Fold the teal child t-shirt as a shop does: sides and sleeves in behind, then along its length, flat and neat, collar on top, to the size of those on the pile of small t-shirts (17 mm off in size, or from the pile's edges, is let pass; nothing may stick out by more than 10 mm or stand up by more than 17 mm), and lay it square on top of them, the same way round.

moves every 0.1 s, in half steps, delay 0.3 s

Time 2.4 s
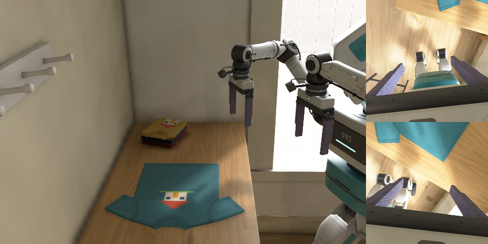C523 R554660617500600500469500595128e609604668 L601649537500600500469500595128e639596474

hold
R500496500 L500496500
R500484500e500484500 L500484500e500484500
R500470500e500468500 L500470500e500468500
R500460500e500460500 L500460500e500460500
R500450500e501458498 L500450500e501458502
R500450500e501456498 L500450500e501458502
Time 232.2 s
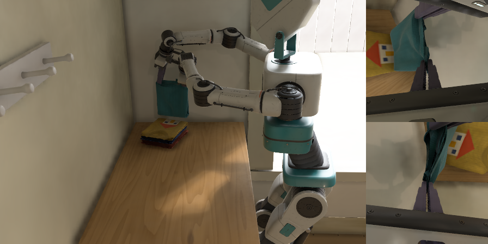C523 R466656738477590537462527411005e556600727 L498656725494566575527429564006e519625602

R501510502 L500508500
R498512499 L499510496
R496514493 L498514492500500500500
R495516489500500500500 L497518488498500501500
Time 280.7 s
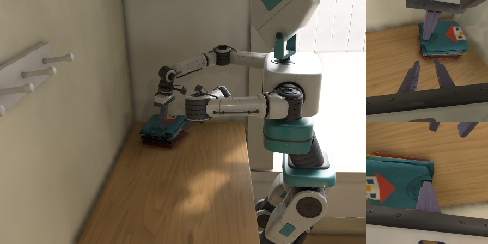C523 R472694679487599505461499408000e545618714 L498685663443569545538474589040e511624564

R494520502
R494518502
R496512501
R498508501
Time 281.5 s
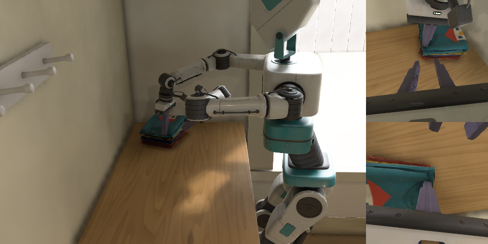C523 R472702679489599504461499408000e544623713 L498685663443569545538474589040e511624564

R500496500
R500488500
R499478502
R499472504
R501482504
R501494502
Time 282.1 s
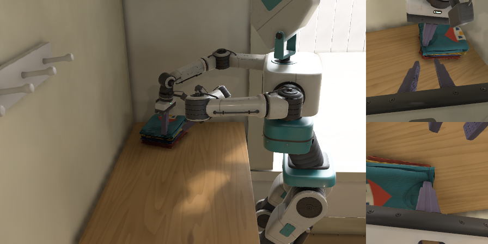C523 R472701679489599504461499408000e544622713 L498685663443569545538474589040e511624564

hold
hold
R499496504500504500540
R501492510500510500540
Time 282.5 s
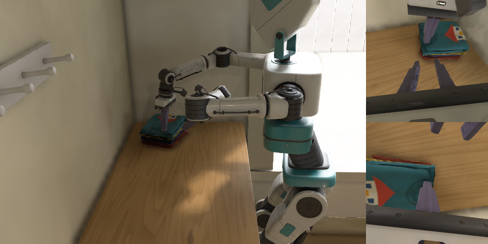C523 R472697679489599504461499408000e544620714 L498685663443569545538474589040e511624564

R501484518498518499540
R502480524497524497540
R502478531497528497540
R503476534497532497540
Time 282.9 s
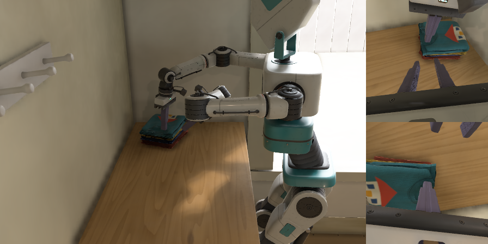C523 R472696681489599504456499410000e544620714 L498685663443569545538474589040e511624564

R504478536497534497540
R503482534497534497540
R503488532498534499540
R503492532498534499523
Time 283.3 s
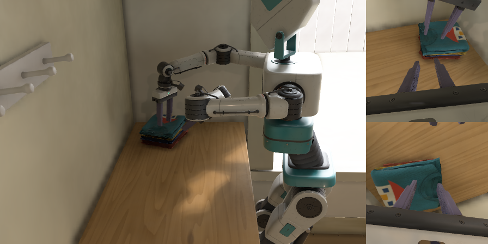C523 R473691688493600504436498423065e546618716 L498685663443569545538474589040e511624564

R502494531498534499500
R502496529498534499500
R503496528498534499500
R503498528498534499500
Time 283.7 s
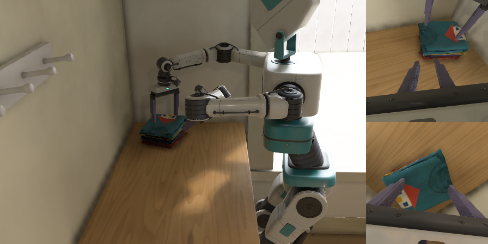C523 R473688695495600503418498442118e547617719 L498685663443569545538474589040e511624564

R503498526498534499500
R503498526499534498500
R503498526499534498500
R501498527498534499500
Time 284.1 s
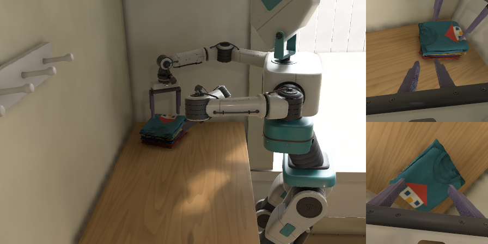C523 R474688701497600502406497466118e548617721 L498685663443569545538474589040e511624564

R502498531498534499500e503494505
R504500530498534499500
R504498530498534501500
R505500532498534499500
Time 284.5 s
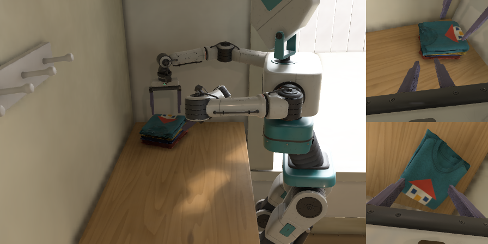C523 R474687707498600501400498492118e549617722 L498685663443569545538474589040e511624564

R506504536499532498500
R507508535499530498500
R508510531499526498500
R509510525499520498500
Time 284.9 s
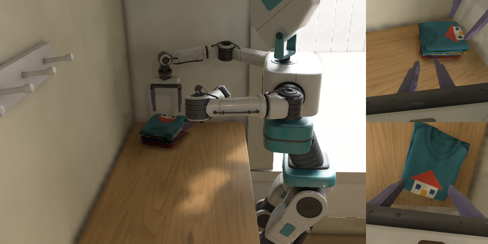C523 R475687715499600500402499519118e550616725 L498685663443569545538474589040e511624564

R507508519499514498500
R505506511500508500500
R502502506500504500500
R501500502
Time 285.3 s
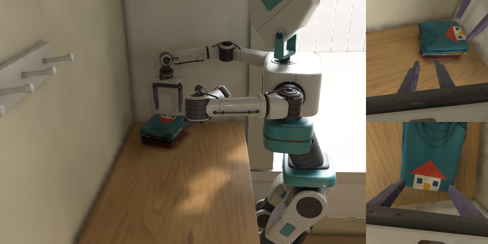C523 R477689721501600499407501537118e552617727 L498685663443569545538474589040e511624564

hold
hold
R501506502500500500510
R501514504
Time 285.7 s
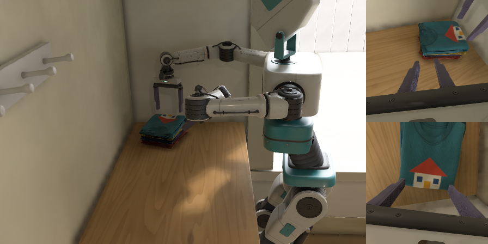C523 R478690722501600499408501539118e552617728 L498685663443569545538474589040e511624564

R501520504
R501524504
R501524504
R501522504
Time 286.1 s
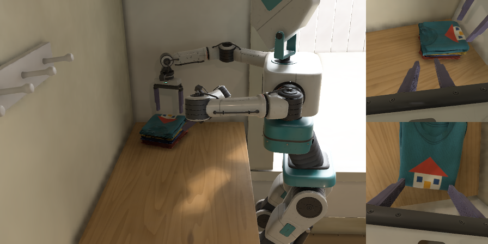C523 R478692723501600499408501539118e552618728 L498685663443569545538474589040e511624564

R501520502
R501520502
R501518502
R501516502
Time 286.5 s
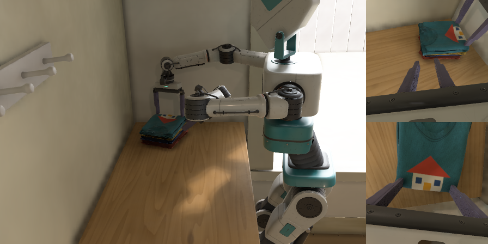C523 R478697723501600499408501539128e552621728 L498685663443569545538474589040e511624564

R500514500
R500514500
R501512502
R501510502
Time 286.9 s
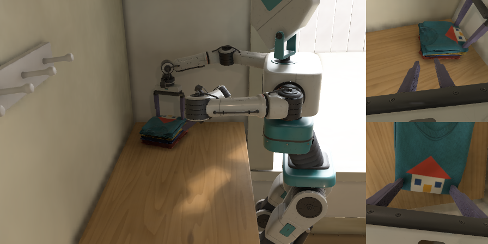C523 R478700724501600499408501539128e552623729 L498685663443569545538474589040e511624564

hold
R501508502
hold
hold
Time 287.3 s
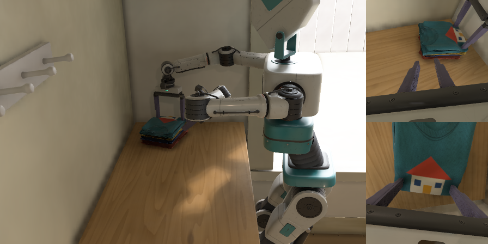C523 R478702724500600499408501539128e552624728 L498685663443569545538474589040e511624564

hold
hold
hold
hold
hold
R502510501
R502512501
hold
R501512502
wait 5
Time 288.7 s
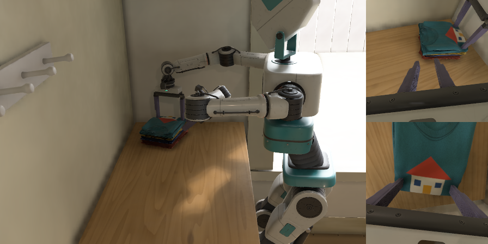C523 R478702724500600499408501539128e552624728 L498685663443569545538474589040e511624564

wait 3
R502508501
R502502501
R501494502
R501484502
R500476500
R500474500
R500476500
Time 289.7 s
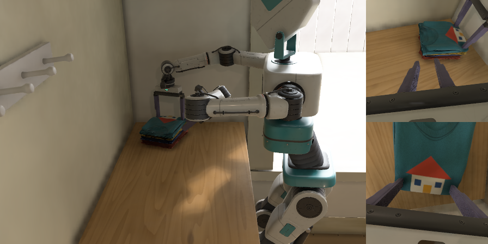C523 R478701724501600499408501539128e552623729 L498685663443569545538474589040e511624564

R499476498
R499482498
R500490500
R500496500
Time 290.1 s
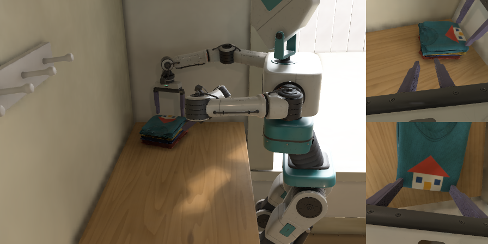C523 R478695724501600499408501539128e552621729 L498685663443569545538474589040e511624564

R500498500
hold
hold
R501502502500500500493
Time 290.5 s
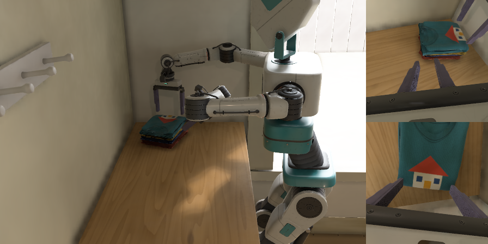C523 R478693724501600499408501539128e553619729 L498685663443569545538474589040e511624564

R501504502
R501506502
R501506504
R503506503500500500493
R503506503
R501510502500500500493
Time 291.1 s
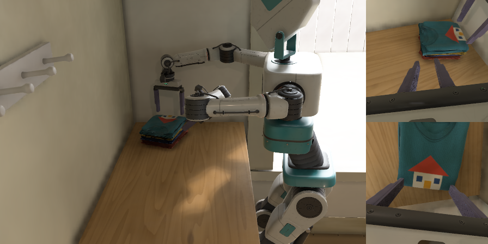C523 R478694724501600499408501539121e553620729 L498685663443569545538474589040e511624564

R500516500
R499520498500500500493
R500520500
R500518500500500500493
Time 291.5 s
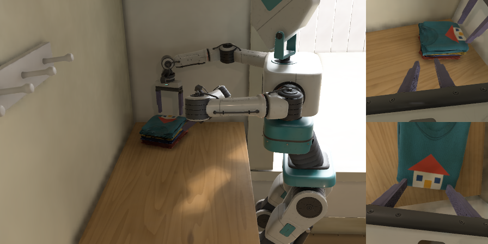C523 R479695725501600499408501539107e553620730 L498685663443569545538474589040e511624564

R500518500
R500518500500500500493
R500516500
R500514500500500500493
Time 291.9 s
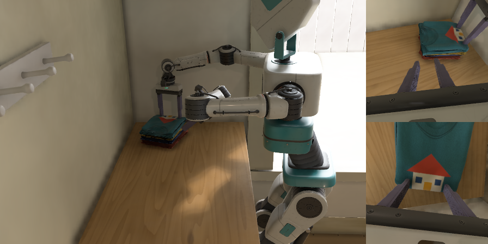C523 R479700725501600499408501539093e553622729 L498685663443569545538474589040e511624564

R500512500
R500512500500500500496
hold
R504512499
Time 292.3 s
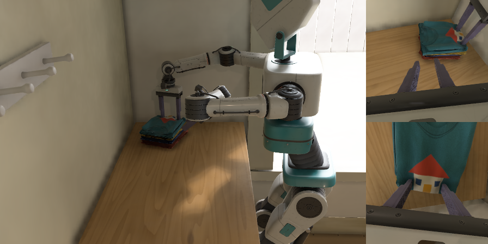C523 R479702725500600499408501539080e552624729 L498685663443569545538474589040e511624564

hold
R502512499
hold
hold
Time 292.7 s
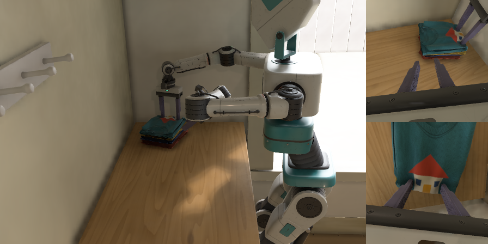C523 R478702725500600499408500539076e553624730 L498685663443569545538474589040e511624564

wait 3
R502506499
R502500499
R502490499
R502480499
R502474499
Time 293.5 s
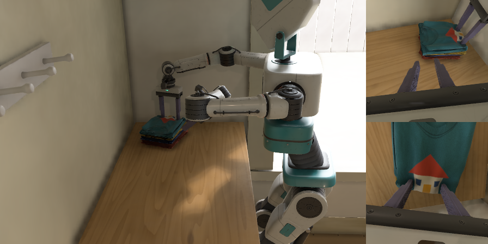C523 R478702725500600499408500539076e553624729 L498685663443569545538474589040e511624564

R500474500
R500476500
R500478500
R500486500
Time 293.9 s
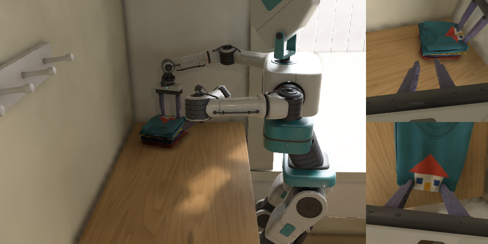C523 R479698725500600499408500539076e553622730 L498685663443569545538474589040e511624564

R500494500
hold
hold
R500500500
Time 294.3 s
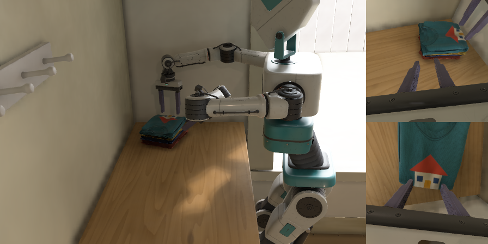C523 R479694725500600499408500539076e553620730 L498685663443569545538474589040e511624564

hold
R500500500500500500493
R500502500
hold
R500504500
R500504500500500500493
R500504500
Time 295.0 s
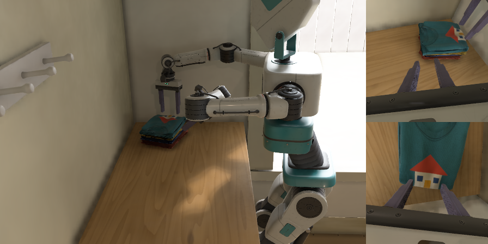C523 R479694725500600499408501539076e553620730 L498685663443569545538474589040e511624564

R500504500500500500493
R500510500
R500516500500500500493
R500518500
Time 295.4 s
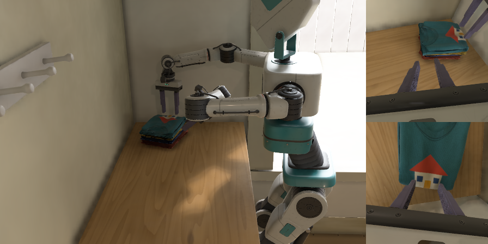C523 R479694725500600499408501539062e553620730 L498685663443569545538474589040e511624564

R500518500500500500493
R500520500
R500520500500500500493
R500520500
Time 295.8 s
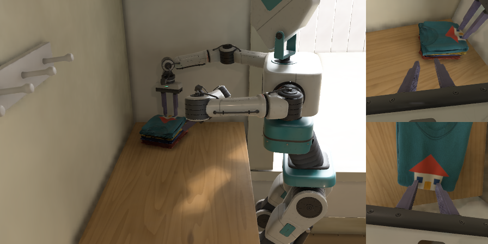C523 R479697725500600499408501539048e553621730 L498685663443569545538474589040e511624564

R500518500500500500493
R500514500
R500514500500500500497
R500514500
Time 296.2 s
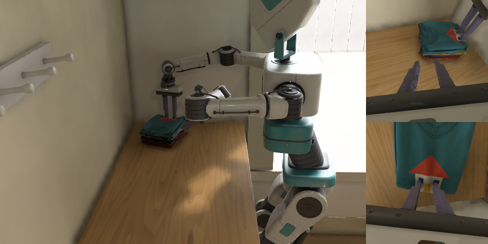C523 R479702725500600499408501539034e553624730 L498685663443569545538474589040e511624564

R500514500
hold
hold
hold
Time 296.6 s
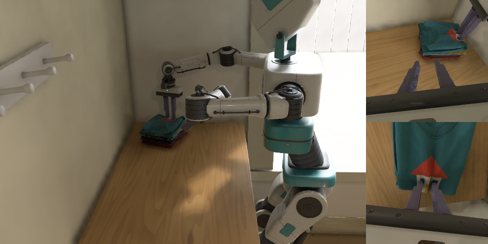C523 R478702725500600499408500539025e553624729 L498685663443569545538474589040e511624564

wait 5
R502508499
R502502499
R500492500
R500480500
R500474500
R500472500500500500503
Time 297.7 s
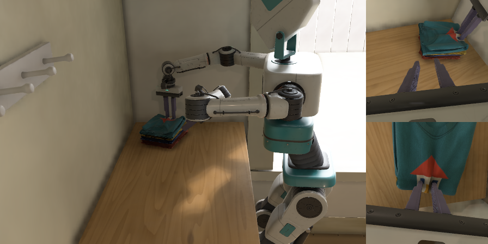C523 R479702725500600499408500539025e553624730 L498685663443569545538474589040e511624564

R500474500
R500478500
R500486500
R500494500
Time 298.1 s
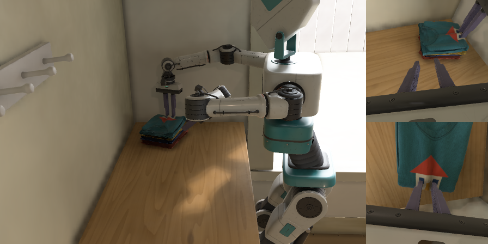C523 R479697725500600499408501539024e553621730 L498685663443569545538474589040e511624564

hold
hold
R499500498500500500540
R497500497500500500540
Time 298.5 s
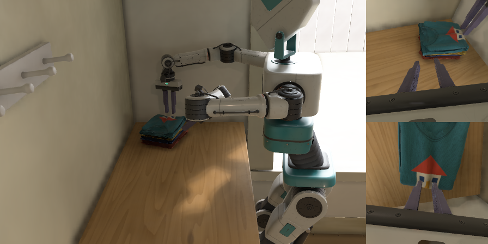C523 R479694725500600499408501539027e553620730 L498685663443569545538474589040e511624564

R497502495500500500540
R496504493500500500540
R496504493500500500540
R498504492500500500540
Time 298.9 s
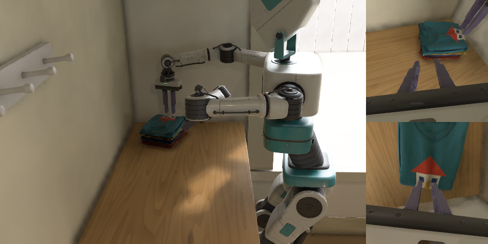C523 R478693724500600499408501539031e553620729 L498685663443569545538474589040e511624564

R498504492500500500540
R497504495500500500540
R497506497500500500540
R499508496500500500522
